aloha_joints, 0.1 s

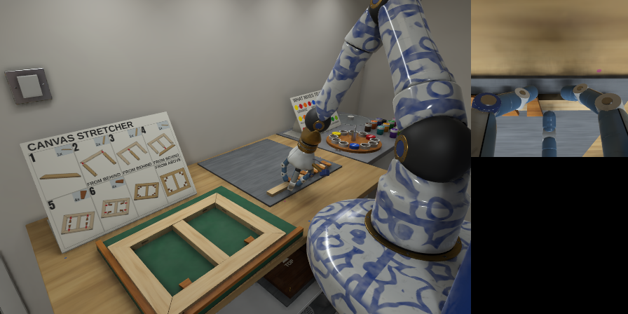R joints 48 42 24 124 -73 7 -19, 465 -165 833, 30 1 -95, 49 86 16, 35, tips 0 -26 146, 22 12 146, -22 12 147. Torso joints 571. Base. Camera -52 533 1325, 69 -59 -42, -66 -75 -2
[0.830, 0.727, 0.415, 2.164, -1.270, 0.115, -0.327, 0.24, 0.000, -0.026, 0.146, 0.022, 0.012, 0.146, -0.022, 0.012, 0.147, 0.571, 0.000, 0.000, 0.000]

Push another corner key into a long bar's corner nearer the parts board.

[0.846, 0.739, 0.445, 2.146, -1.253, 0.141, -0.347, 0.24, 0.000, -0.026, 0.146, 0.021, 0.012, 0.147, -0.022, 0.013, 0.147, 0.571, 0.000, 0.000, 0.000]
